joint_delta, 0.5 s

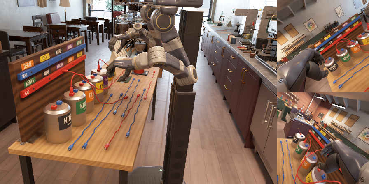R joints -10 -26 69 128 90 -90 -57, 295 -264 396, 36 30 -88, 79 41 46, 26, tips 15 26 124, 21 67 125, 4 68 125, -12 68 121, -28 70 109. L joints -4 -27 65 129 90 -91 -58, 287 276 392, 37 -31 -87, -78 40 -48, 26, tips 15 -26 125, 21 -67 125, 4 -68 125, -12 -68 121, -28 -70 109. Torso joints 825. Base. Camera 294 1302 734, -10 -92 -37, -100 9 4

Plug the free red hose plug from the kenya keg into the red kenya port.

R503498493504498504502501t500500500i500500500m500500500r500500500l500500500 L496503506496500497499501t500501500i500500500m500500499r500500500l500499500 B445385419
